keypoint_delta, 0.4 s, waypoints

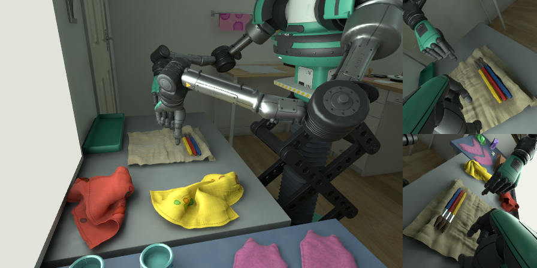R -115 285 865, 0 100 0, 22 0 -97, 21, tips 15 21 125, 16 72 126, 6 43 74, -10 41 66, -21 39 60. L -66 287 655, 0 100 0, 22 0 -97, 22, tips 15 -21 124, 15 -72 125, 7 -43 74, -10 -40 66, -22 -39 60. Base. Camera 1089, 1 39 92, 100 -2 0

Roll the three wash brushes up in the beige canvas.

R604527504500499506502500497t500500500i500500500m500501500r500500500l500500500 L598526532500500505502500497t500500500i500501500m500500500r500500500l500500500 B500500500
